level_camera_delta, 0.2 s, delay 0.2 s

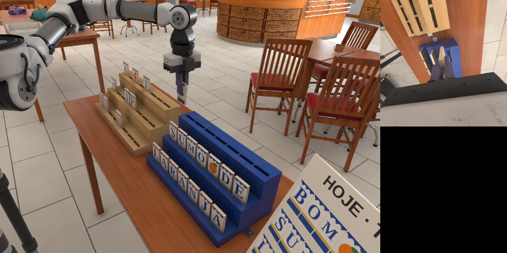R -18 345 788, -1 100 0, 82 0 57, 7. Base. Camera 592, 1 52 85, 100 -2 0

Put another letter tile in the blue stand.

R530517480500500499493
